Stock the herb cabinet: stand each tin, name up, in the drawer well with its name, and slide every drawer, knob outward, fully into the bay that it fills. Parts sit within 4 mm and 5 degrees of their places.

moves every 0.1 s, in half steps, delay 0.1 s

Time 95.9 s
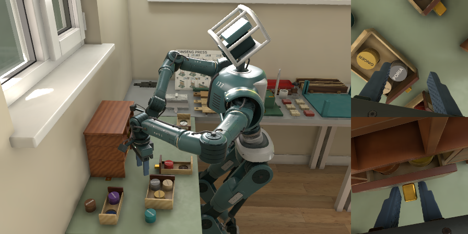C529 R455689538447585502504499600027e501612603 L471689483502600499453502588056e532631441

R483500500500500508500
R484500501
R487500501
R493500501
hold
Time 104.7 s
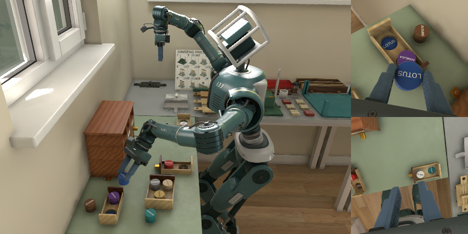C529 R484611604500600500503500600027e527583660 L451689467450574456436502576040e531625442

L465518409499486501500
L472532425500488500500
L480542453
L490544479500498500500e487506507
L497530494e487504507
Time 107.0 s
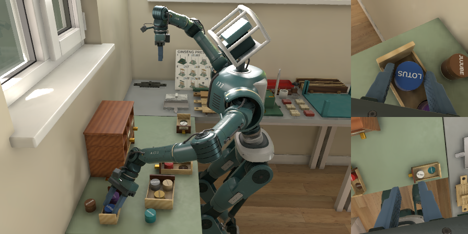C529 R484611604500600500503500600027e527583660 L443707448454574451429502570046e528633443

L491454503500510500500
L479442510503530497500
L464448515506548494510
L454464519504560493500
L454484519503564492500
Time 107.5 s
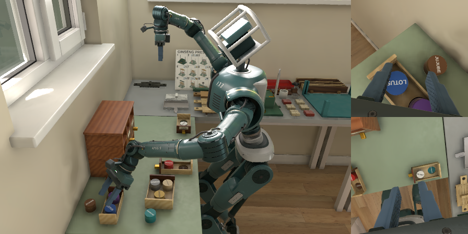C529 R485611604500600500503500600027e527583660 L436696451445577469454502589056e533630440

L453496520503566492500e491492506
L453500520503564492500
L453510520502562493500
L460524519500558494500
L471536514499542496500
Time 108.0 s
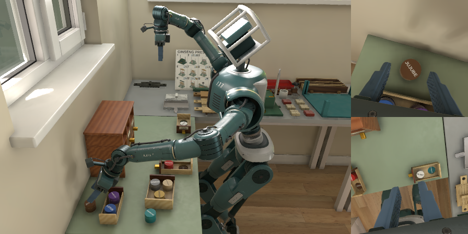C529 R484611604500600500503500600027e527583660 L423699456444583507513501599056e527631444

L483542508500526497500
L493528504
hold
L501500501
hold
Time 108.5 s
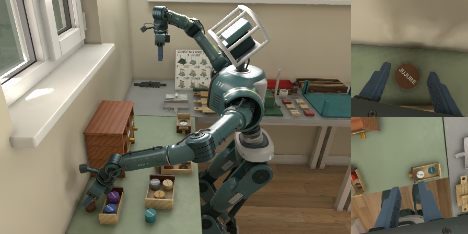C529 R484611604500600500503500600027e527583660 L422703457446583511520500598056e523635446

L500504500
L500514500499500499500
L500524500497502497500
L500526500
L500522500500500500475
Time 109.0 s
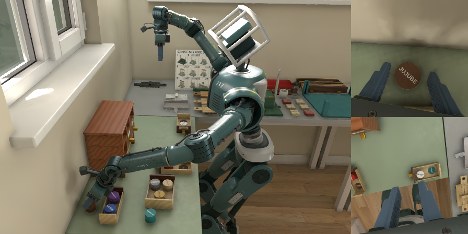C529 R484611604500600500503500600027e527583660 L422708457447584510521501598056e522636447

L501514501
hold
L500502500
hold
hold
hold
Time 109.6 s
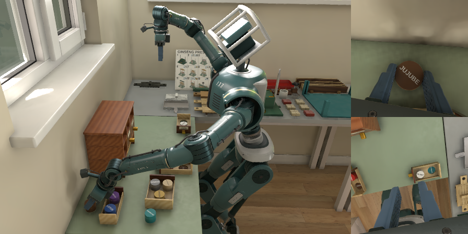C529 R484611604500600500503500600027e527583660 L422709457447584511521501598040e522637447

hold
L500480500
L501456501e507476493
L508426506499506501500e516466488
L520414512499514501500e530468479
L546428528500532500500e544480471
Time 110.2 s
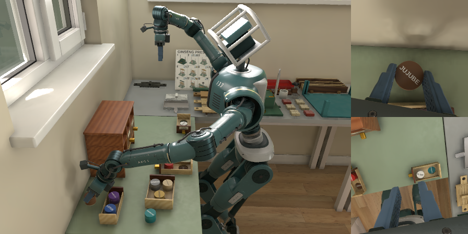C529 R484612604500600500503500600027e527583660 L424696459447584512525502597040e526631444

L569452545501548499500e557490467
L583480554501556499500e554502470
L587494558500560500500
L590502558500562500500
L591500560501564499500
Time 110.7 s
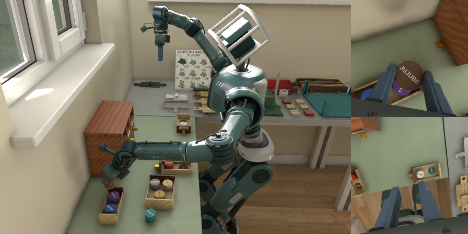C529 R484611604500600500503500600027e527583660 L445690472459584536568502573040e540631437

L591500560501564499500
L591502560501562499500
L590502558501562499500
L590500558500562500500
L591500560500562500500
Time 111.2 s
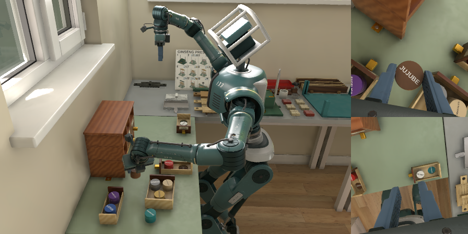C529 R484611604500600500503500600027e527583660 L468690488486584553597501525040e547633435

L591502560500562497500
Re499500499 L590500558500562497500e493494501
L588500559501562499500e491492503
L588500559500562500500
L590502558500562500500
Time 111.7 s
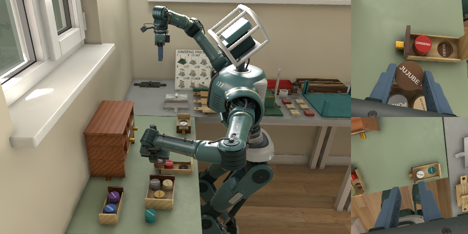C529 R484611604500600500503500600027e527583660 L492690503517584552595500469040e546632435

L590500558501562499500
L587504555501560499500
L574518548499552499500
L559534538499540499500
L536544523501524499500e471506516
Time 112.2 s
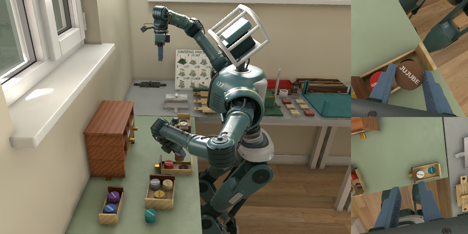C529 R484611604500600500503500600027e527583660 L512693517541584537569499428040e536633439

L517544512501512499500e480506508
L503528503e491504503
hold
hold
hold
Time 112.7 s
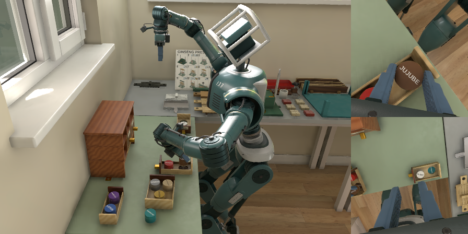C529 R484611604500600500503500600027e527583660 L514699518543583536565499424040e534634440

L500512500
L497526500500498500500
L499532499
L500530500
L500524500
